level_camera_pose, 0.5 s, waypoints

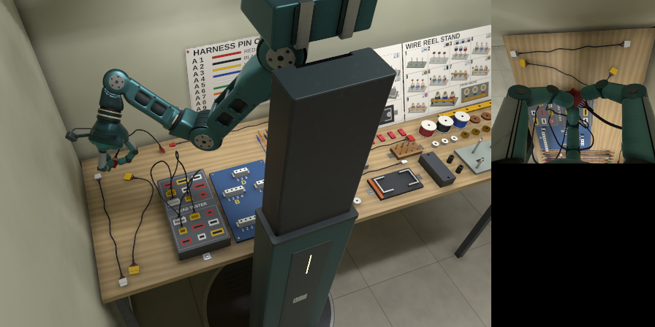R -356 905 796, -11 99 -6, 21 8 97, 17, tips 0 -9 129, 18 10 136, -18 10 136. Base. Camera 1924, 1 75 67, 100 -2 0
R411726449489599494521508597017t500500500i500500500m500500500 B500500500

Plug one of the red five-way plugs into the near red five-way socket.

R427745427488595527490472595002i482490486m518490486
